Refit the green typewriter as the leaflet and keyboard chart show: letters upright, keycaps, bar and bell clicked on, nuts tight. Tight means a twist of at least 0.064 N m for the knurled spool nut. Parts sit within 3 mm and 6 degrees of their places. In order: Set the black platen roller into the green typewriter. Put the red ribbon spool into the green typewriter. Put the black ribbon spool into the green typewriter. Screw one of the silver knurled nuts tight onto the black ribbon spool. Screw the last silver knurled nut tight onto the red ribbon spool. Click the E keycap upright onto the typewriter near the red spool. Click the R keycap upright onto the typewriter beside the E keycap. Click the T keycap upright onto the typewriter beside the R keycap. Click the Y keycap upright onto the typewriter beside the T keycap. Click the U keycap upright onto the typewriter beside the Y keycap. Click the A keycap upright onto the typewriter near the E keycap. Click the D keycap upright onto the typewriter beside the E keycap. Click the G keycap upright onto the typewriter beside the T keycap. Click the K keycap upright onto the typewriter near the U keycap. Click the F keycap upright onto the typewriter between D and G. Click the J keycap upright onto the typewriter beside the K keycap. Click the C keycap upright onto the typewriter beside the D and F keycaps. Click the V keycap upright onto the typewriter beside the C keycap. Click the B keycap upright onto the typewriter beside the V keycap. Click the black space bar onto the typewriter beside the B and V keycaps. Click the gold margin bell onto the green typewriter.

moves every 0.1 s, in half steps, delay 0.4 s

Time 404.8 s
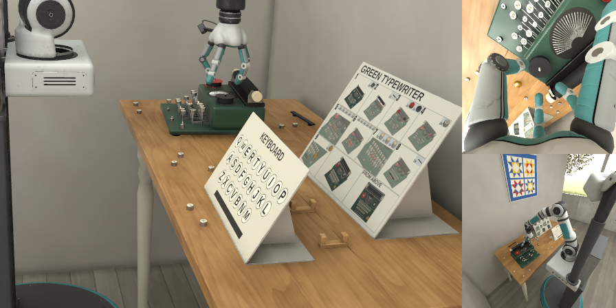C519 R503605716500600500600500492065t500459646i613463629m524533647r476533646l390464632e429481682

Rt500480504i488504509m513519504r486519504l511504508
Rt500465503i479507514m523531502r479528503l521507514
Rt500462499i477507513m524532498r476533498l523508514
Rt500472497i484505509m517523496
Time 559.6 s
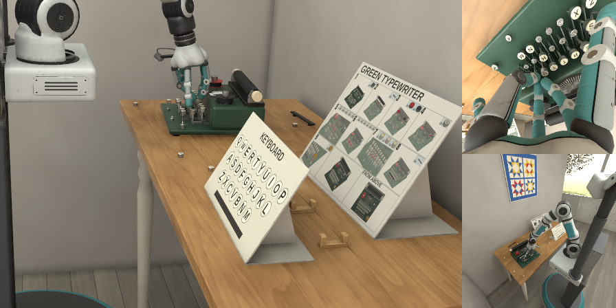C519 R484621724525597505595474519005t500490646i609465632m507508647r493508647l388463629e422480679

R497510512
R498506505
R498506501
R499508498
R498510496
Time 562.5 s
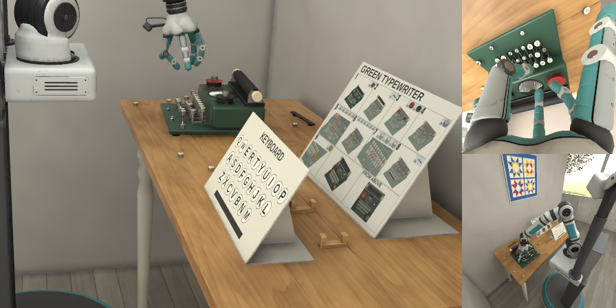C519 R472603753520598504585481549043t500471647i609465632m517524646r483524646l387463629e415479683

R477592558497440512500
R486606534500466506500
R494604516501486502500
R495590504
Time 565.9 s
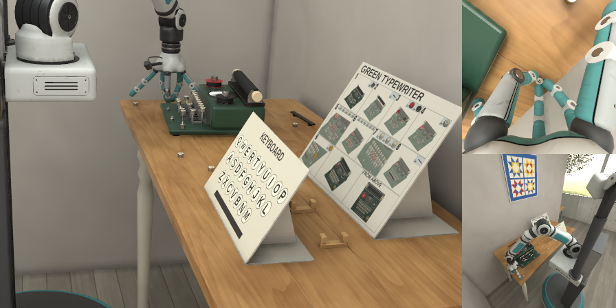C519 R459641786500600500507500600012t500486647i613464629m508512647r492511647l387463629e427508719

Ri494502505l506502504
R499494498l506502504
R499476498r503497498l506502504
R498450496
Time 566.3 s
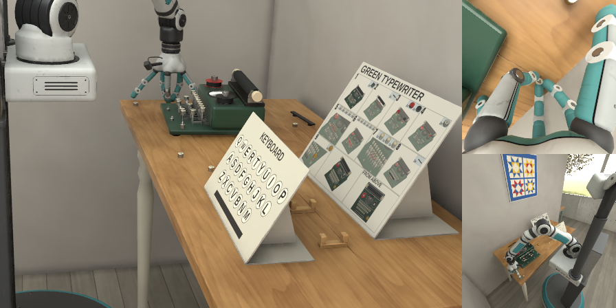C519 R459642786500600500507500600011t500487646i607465634m508512646r492511646l394465635e427508719

R498420494
R501398493
R505386487
R509388475500506500500
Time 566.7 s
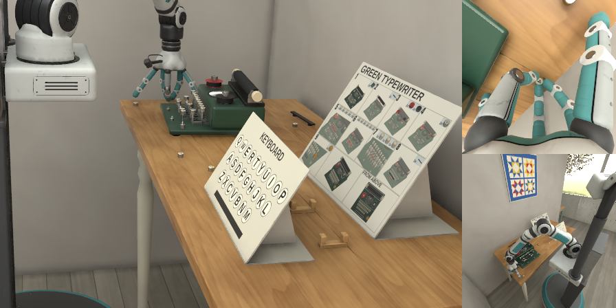C519 R459638786500600500507500600011t500487646i602467638m508512646r492511646l400468639e427507719

R515408454502524495500
R526434437503546488500
R527474430508564484500
R526508433511574480500
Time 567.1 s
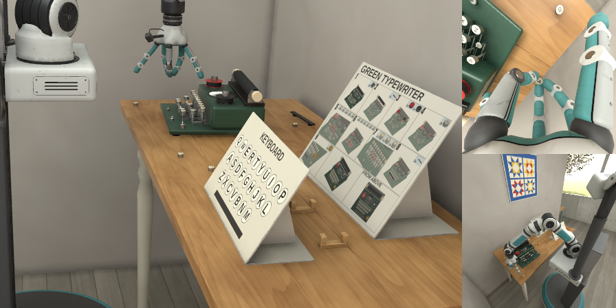C519 R460617784500600500507500600011t500487646i602467639m508512646r492511646l401468640e423497710

R523528441512576482500
R519534448515572483500
R517538452517568484500
R513538460518560486500
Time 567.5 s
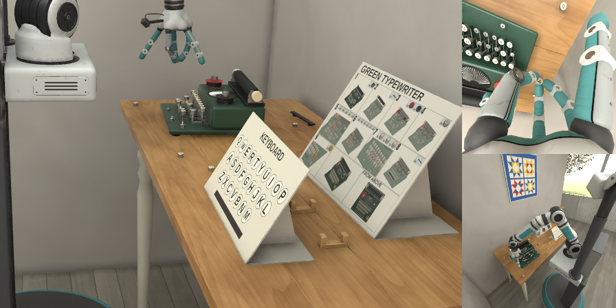C519 R466606771510599503543493590011t500487646i602467639m508512646r492511646l401468640e419486697

R510540467519554488500
R508542473517548489500
R505542481511534491500
R502540490507518495500
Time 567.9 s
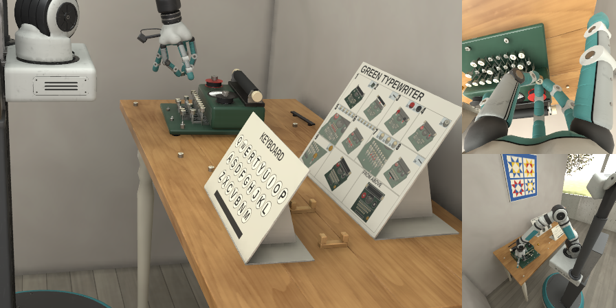C519 R471614760525597505581477554011t500487646i602467639m508512646r492511646l401468640e418484693

R500526494
R498508496502502499500
hold
hold
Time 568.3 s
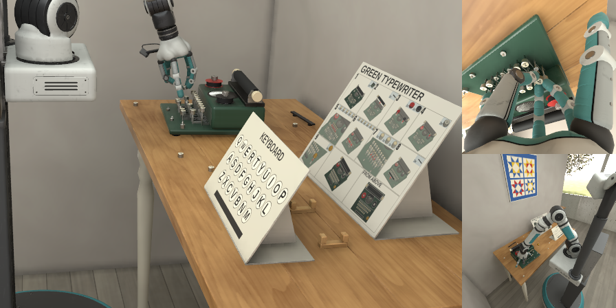C519 R473624756533594506591466526011t500487646i602467639m508512646r492511646l401468640e419485695

R499502498500496500500
R500506496497494499500
R500506496
R499506498
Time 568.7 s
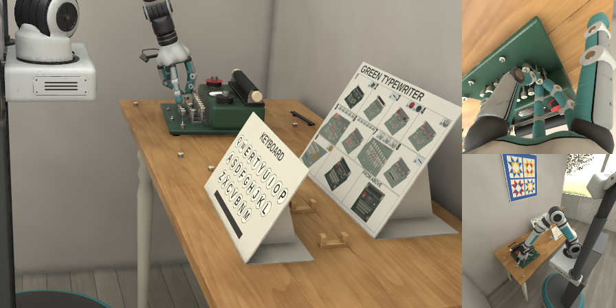C519 R473626756534594507591466524011t500487646i602467639m508512646r492511646l401468640e421487697

R499506498
R498506496
Rm496497498r503498499l501500501
hold
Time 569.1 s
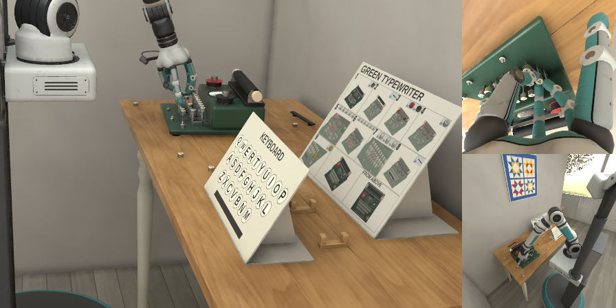C519 R473628756534594506590466526011t500487646i602467639m508512646r492511646l401468640e421487698

hold
R499502498501500502500t500502499m498498499r501499499
Rt500499500m500499500r500500499l500500499
Rm501500500l499500499
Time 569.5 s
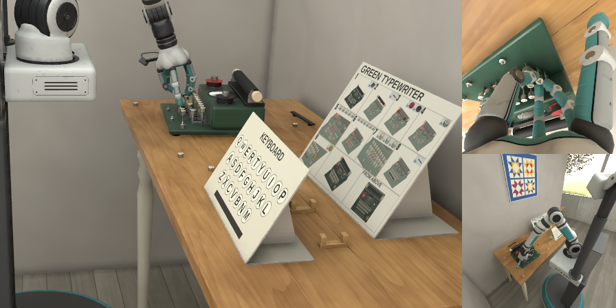C519 R472628755534594506590465526011t500487647i602467639m508512647r493510646l401468640e421488698

Rm501501500r499501500
R501502497500498500500t500499500r499502501
Rt500498500m501502500
Rt500496500m502503500r497505501
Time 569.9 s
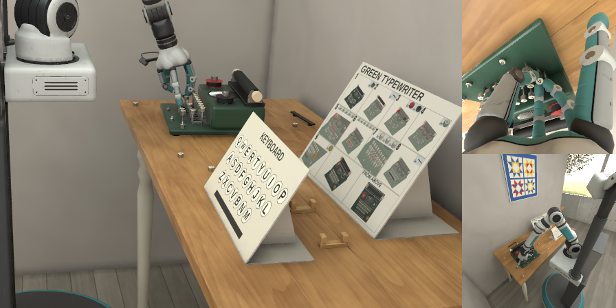C519 R472628756534594507590466526012t500486647i602467639m509512647r492510646l403468641e421488698

Rt500495500m501502500r497506501
Rt500495501
Rt500495502r496508503
R500500496t500494502i503499497m499499500r495508504l495498496
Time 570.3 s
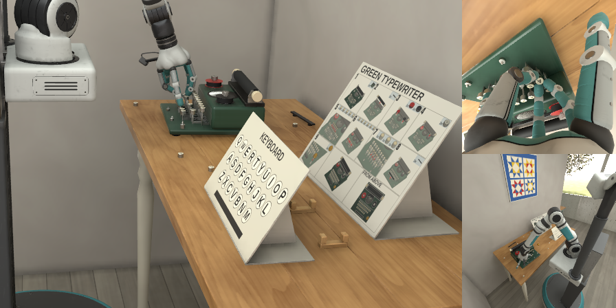C519 R473629756534594507590466527013t500486646i602467639m510513647r492510645l401468640e421488698

R498486494t500500502i511496490m497496500r499502503l486495489
R493466494t500502502m497495500r500501503
R496466491500506506500m497495499r502498501
R500486480501516517500t500506500m497496500r503496500
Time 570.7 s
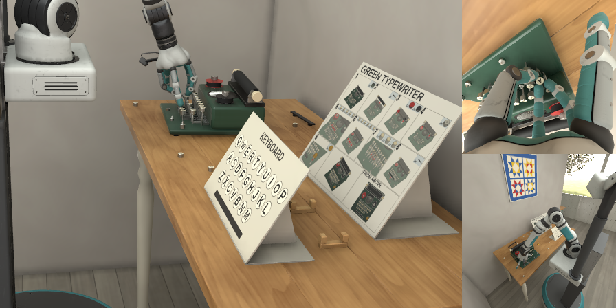C519 R472629756534594507590466527015t500484645i602467639m511515647r492511644l401468640e421488699

R503500481503516516500t500502499i501500499m499499499r501499499
R502500490501508508500t500505497i499501502m497496498r503496498l502501502
Rt500502500i501500500m499499500r501498500l499500500
R499498498t500501500i500500501m499499500r501499500
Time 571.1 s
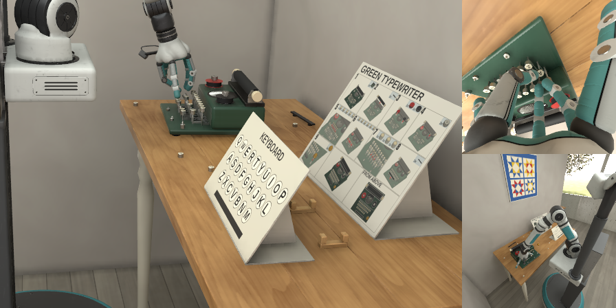C519 R472624755532594506591467525013t500485647i612464630m508511647r491512647l388464630e420485695

Rt500502499i497501502m498498498r502498498l503501503
R495500504500518500500t500504498i495501505m497497498r503497498l505502505
R489504515500544500500t500500501i501499499m499501500r502499500l499500499
R483506522500562500500t500498502l497499497
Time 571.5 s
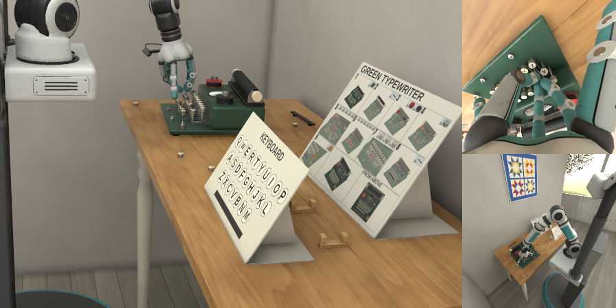C519 R472624753525597505595474518005t500490646i613464629m507508647r492509647l387463629e421485694

R481506523500566500500
R489506515500550500500i501500499
R498508505r501499500
R503506497502506499500
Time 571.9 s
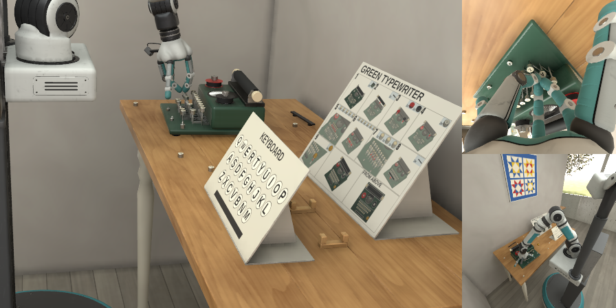C519 R471625755526597499597474498003t500492646i611464631m506507646r493508646l390464632e421486696

R505502496502500499500
R507500495500496500500
R508500494500492500500
R508500492500486500500r502501500
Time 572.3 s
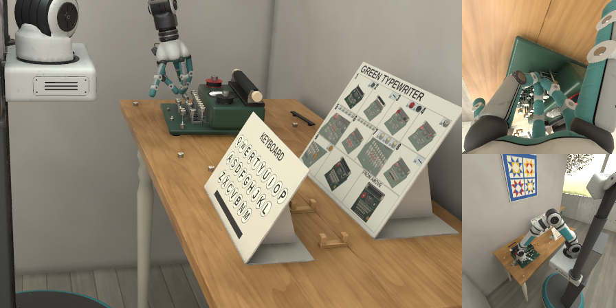C519 R469627758524597492592474470005t500490647i612463629m507508646r493509647l387463629e422490702

R508502492500478500500r502502500
R506498493500480500500
R502494495m499502501r502504501
R502490488500474500500r501503501
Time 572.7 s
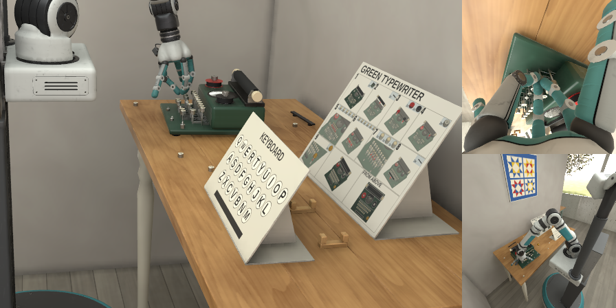C519 R471627757525597493593474473003t500490647i613463629m507507646r493506646l387463629e422490702

R503486475500442500500m499500500r501501500
R503484471502436499500
R501490482502462499500
hold
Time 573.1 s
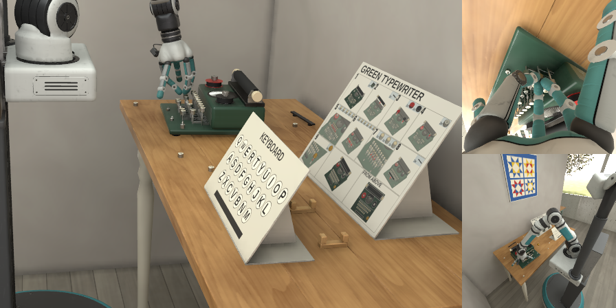C519 R472626756525597496595474485005t500490647i613463629m507509647r494508647l387463629e422489700

hold
hold
R496504506500494500500
R495508513500486500500
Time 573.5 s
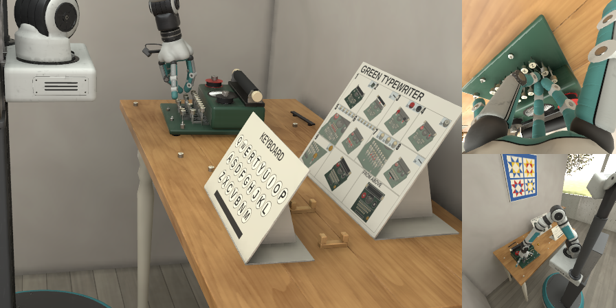C519 R472624752526597506595474519006t500490647i613463629m507509647r493508647l387463629e421485694

R497510512
R498508505
R498504501
R497502499500502500500
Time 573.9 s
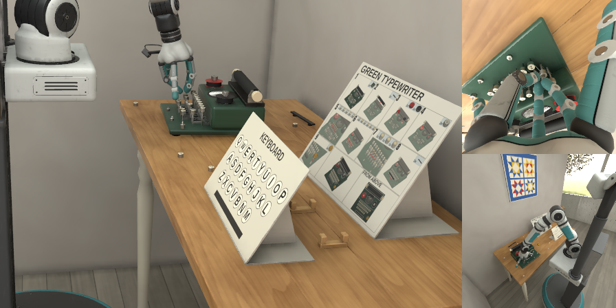C519 R472625754525597506594474522006t500490647i613463629m507509647r493508647l387463629e421485694

R498502501500514500500r501500500
R498502501500526500500m498499499
R498502501500522500500r502499499
Rm498499499
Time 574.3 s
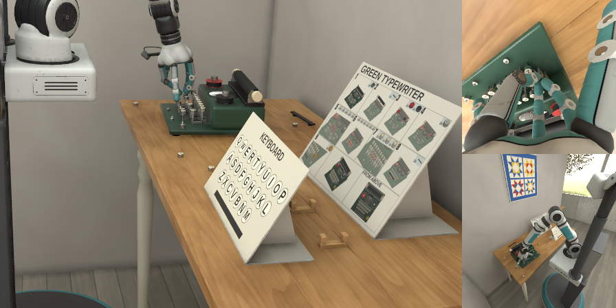C519 R472627755525597507593474525005t500490647i613463629m507509647r493508647l387463629e422487696

R498498496r503499499
R500494494500498500500
R502488484500492500500
R503482477500486500500m499499500r501500500
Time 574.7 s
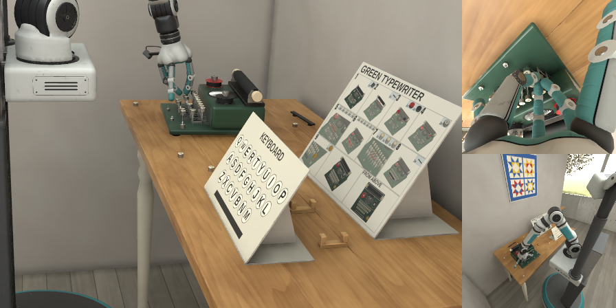C519 R472627756526596503596474512005t500490647i613463629m507509647r493509647l387463629e422487698

R501486482m499500500
R499494492500496500500
hold
hold
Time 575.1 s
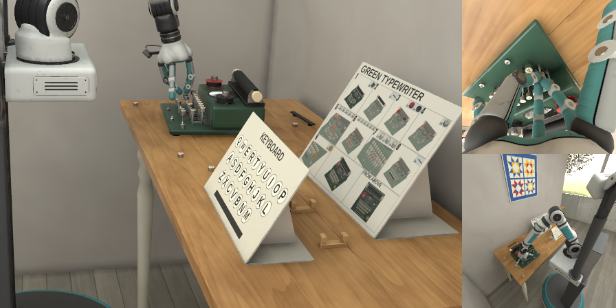C519 R472625754526596504595474515005t500490647i613463629m507508647r493508647l387463629e422486696

R499504507
R498508516
R497510514
R498508505
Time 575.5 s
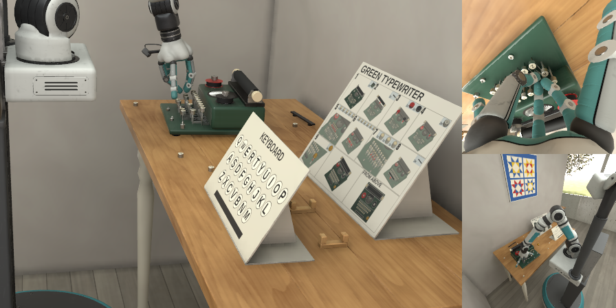C519 R472624753526597505595474519005t500490647i613463629m507508647r493508647l387463629e421485694

R498508501
R499508498
R499510498r502500499
R497512497501500502500
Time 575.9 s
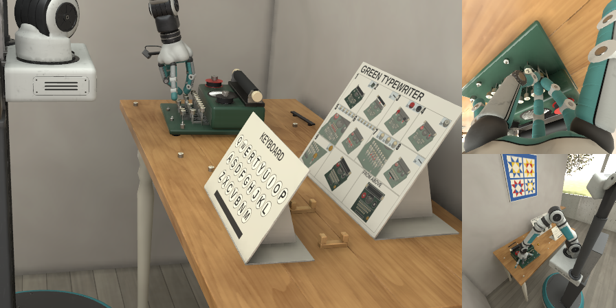C519 R472626755526597505595474519005t500490647i613463629m507508647r493508647l387463629e422487697

R497514497r503500499
R498512496
R498502494m500499500
R497490493r505498498
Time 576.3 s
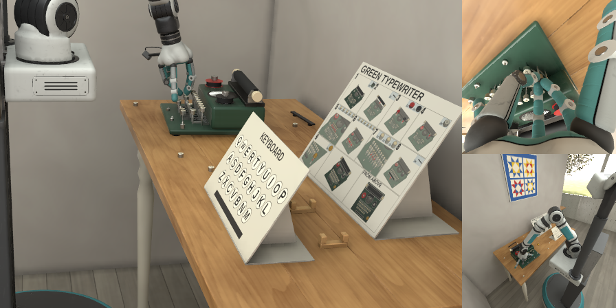C519 R472627756526596505595473519005t500490647i613463629m506508647r492508647l387463629e422487697

R500484485
R503480477r502499499
R503486481m499500500
hold
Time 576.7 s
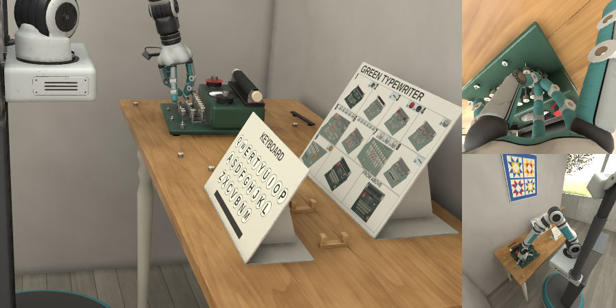C519 R472627756526596505595474519006t500490647i613463629m506509647r492510647l387463629e422487697

Rr501499500
hold
R498494494t500498500m500501500r500501500
R500482478500502500500t500495500m502504500r498504500
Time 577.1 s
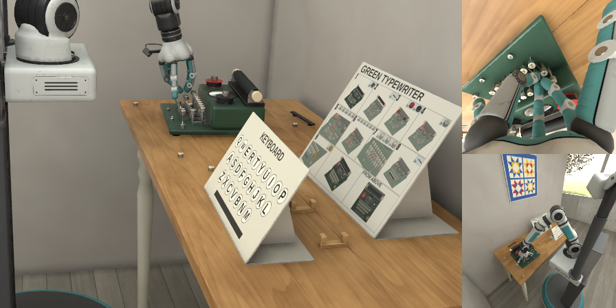C519 R472624753525597505595474519005t500490647i613463629m507508647r493509647l387463629e421485694

R502470458501506502500t500492500m504507499r496506499
R504472427504514505500t500490500m505509500r494508500
R505484398505524507500t500489500m507510500r493510500
R507496382505532511500t500489500m507510500r493510500
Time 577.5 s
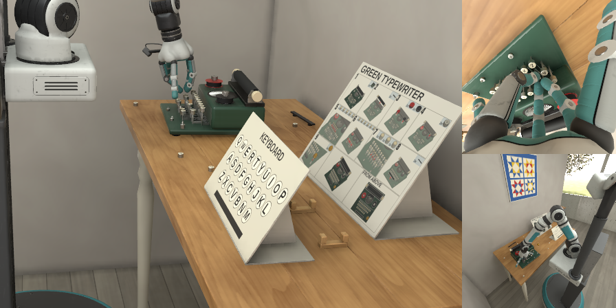C519 R472623752525597505595474519006t500489647i613463629m507508647r493509647l387463629e421485694

R507504378505536513500t500491500m506508500r494508500
R507510378505538511500
R507514378503538512500r498503500
R507516378501538513500
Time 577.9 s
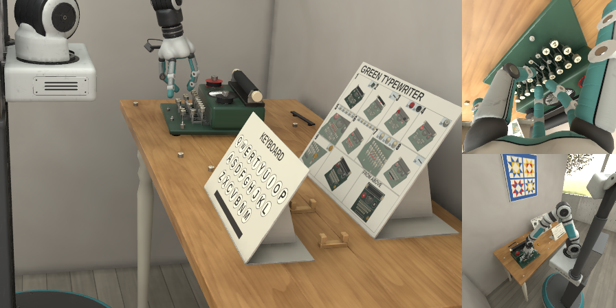C519 R473619735522597505597478505029t500477647i613463629m513518646r487518647l387463629e419480683

R509516377500540511500
R508516375500540511500
R506518376500538511500
R508522380500538511500
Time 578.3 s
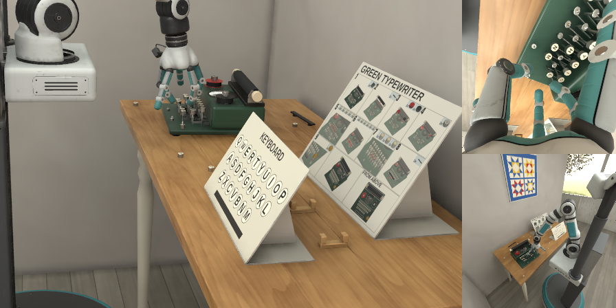C519 R475622708513599504596488476044t500470647i613463629m518524647r482524647l387463629e418477672

R509528381498538510500
R507532393497530508500
R506536411496522506500
R503538440497512503500
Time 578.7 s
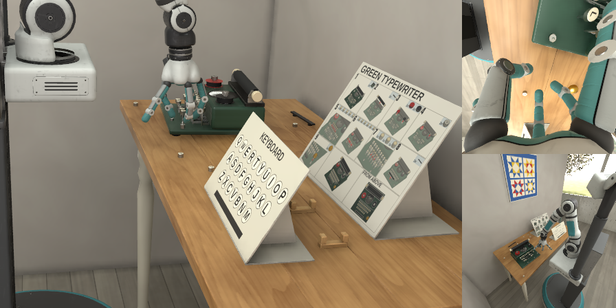C519 R476626682506600502586496449045t500470647i613463629m518524647r482525646l387463629e421476665

R502538464
R502522484497502499500
hold
hold
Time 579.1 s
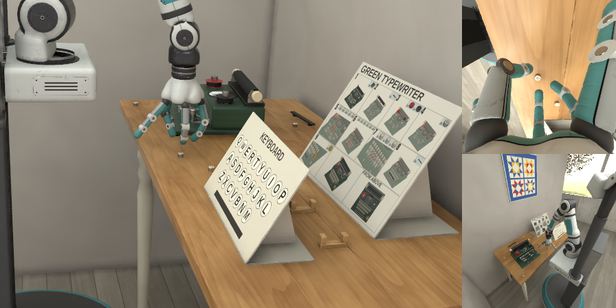C519 R477633661500600501574501433045t500470647i613463629m518524647r482525647l387463629e430479658

R497500499
R499502498t500502500m499499500r501499500
R499514498500502500500t500506500m497496500r503496500
R499524498500504500500t500509500m495493500r505493500
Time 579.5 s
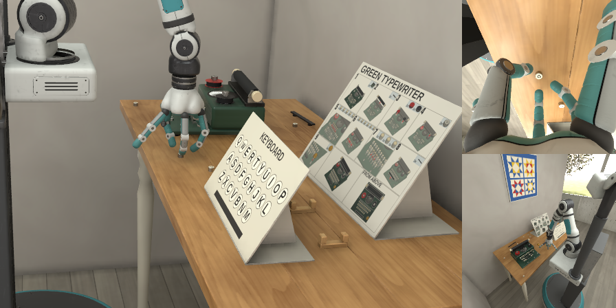C519 R478637658500600500573500431045t500470647i613463629m518524647r482525647l387463629e436482657

R499522498t500510500m494491500r506491500
R499512498t500511500m493491500r507491500
Rt500511500m493490500r507490500
Rt500505500m497496500r503496500
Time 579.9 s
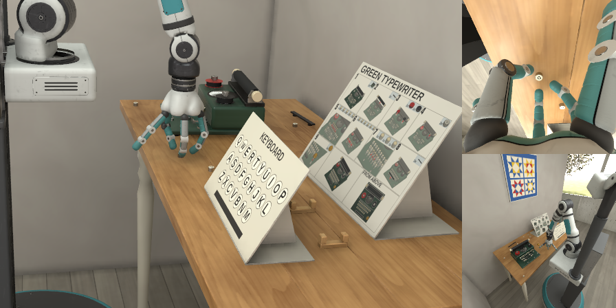C519 R478639658500600500572500431039t500474647i613463629m516522647r483523647l387463629e437482657

Rt500504500m497496500r503495500
R497504499t500503498i499500501m498498498r502498498l501500501
Rt500505497i495502504m497497497r503497497l505502504
Ri494502505m497497497l506502505
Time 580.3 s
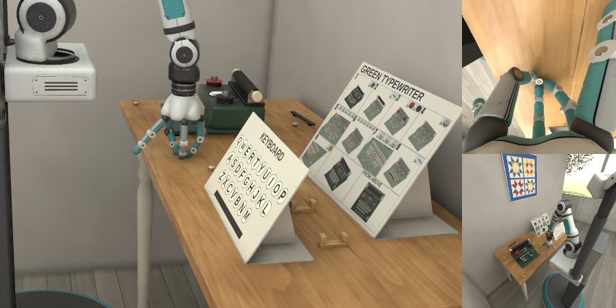C519 R478641658501600500572500430013t500487647i613463629m509512647r491512647l387463629e440484657

Ri494502505r502497498l506502505
Ri494502505l506502505
R498498501i494502505l506502505
R498478505i494502504l506502504
R497454514500496500500
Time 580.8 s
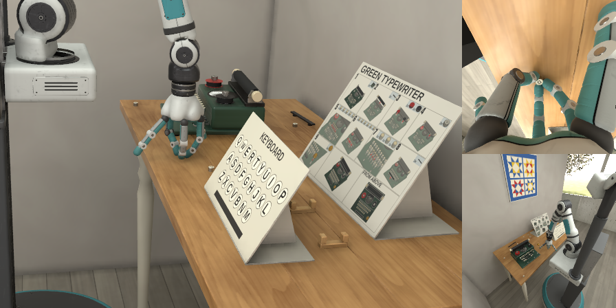C519 R478642658500600500572500430011t500488646i609465633m508512646r491512646l391465633e441484657

R496438543500486496500i497501502r503497498l503501502
R494436574502474490500i497501502l503501502
R494448598502466488500
R493460612501462487500
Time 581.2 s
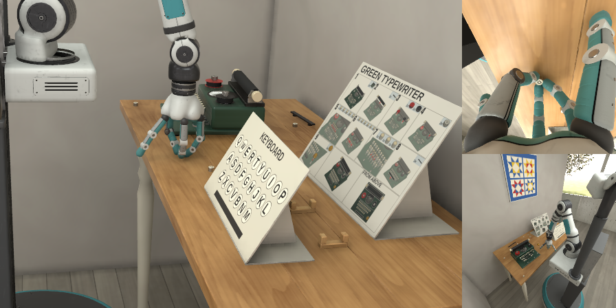C519 R478640659500600500572500430012t500488646i602467638m508512646r491512646l398467638e439483657

R493470618500460485500
R493476618500458485500
R494482620498458486500
R494484620497458484500
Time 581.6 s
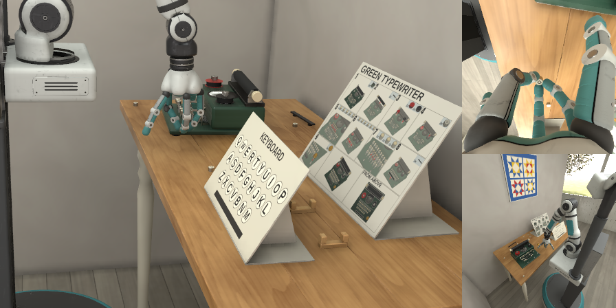C519 R477628673506600501582495443012t500488646i598468640m508512646r491512646l402468640e424477661

R492486620497460484500
R492488620496460484500
R494492620494460485500
R495498617494462485500
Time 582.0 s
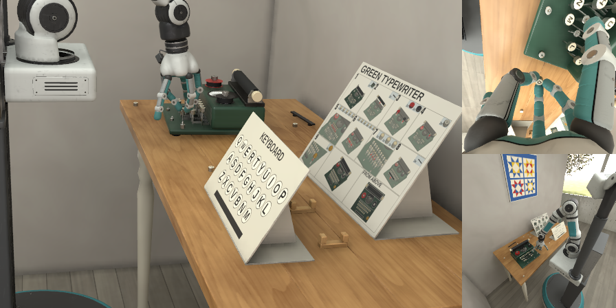C519 R476622699517599502594484471012t500488646i598468641m508512646r491512646l402468641e417476668

R494506604496470486500
R495516587498480490500
R497528555498488496500
R497534525
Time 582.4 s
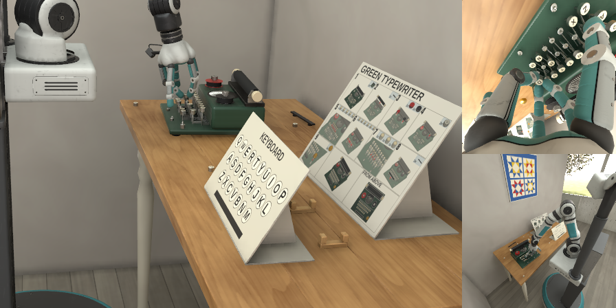C519 R475620725528596504596472501012t500488646i598468641m508512646r491512646l402468641e417478677

R499522507
hold
R498498496502500499500
R498498496
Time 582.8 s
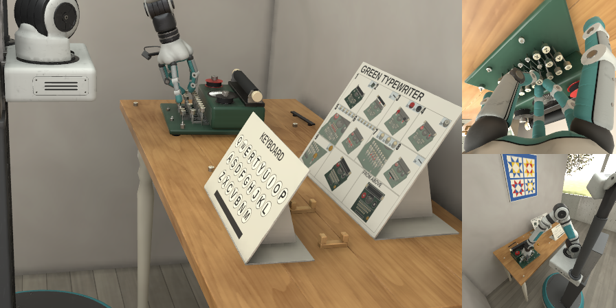C519 R475623744534594506592466518012t500488646i598468641m508512646r491512646l402468641e420483690

hold
hold
hold
R499502498
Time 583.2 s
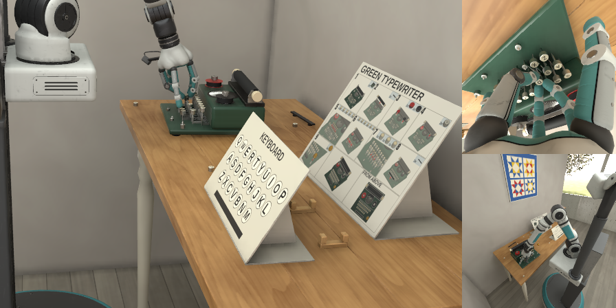C519 R475626745534594506592466518012t500488646i598468641m508512646r491512646l402468641e421484692

R497506499
R497506499
R498506496
R498506496
R499506498
